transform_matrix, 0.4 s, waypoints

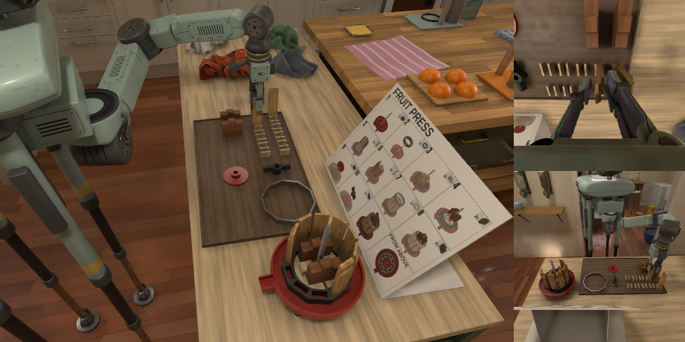R 678 99 113, 0 0 -100, 25 97 0, 26. Base. Camera 301 -699 702, 30 64 -71, 91 -42 0
matrix: -0.967 0.253 0.000 0.678 0.253 0.967 0.002 0.099 0.001 0.002 -1.000 0.113; gripper: 0.026
base: 0.000 0.000 0.000

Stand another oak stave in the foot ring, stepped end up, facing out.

matrix: -0.967 0.254 0.000 0.678 0.254 0.967 0.001 0.099 0.001 0.001 -1.000 0.113; gripper: 0.000
